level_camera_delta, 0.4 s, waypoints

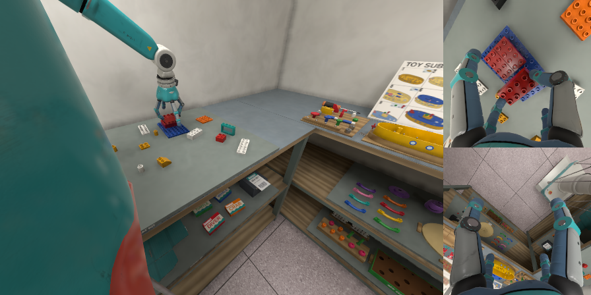R 521 -24 -135, 0 100 0, -61 0 79, 126, tips 0 -73 123, 72 0 123, 0 72 123, -72 0 123. L -217 242 599, -11 98 15, 79 -1 62, 57, tips 0 34 122, 76 0 122, 0 -36 122, -78 0 121. Base. Head 52 34. Camera 327, 0 57 82, 100 0 0

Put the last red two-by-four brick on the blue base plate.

R500500500t500500500i500500500m500500500r500500500 L502509501500503500485t500468485i500500500m500544476r500500500 B500500500 E500500
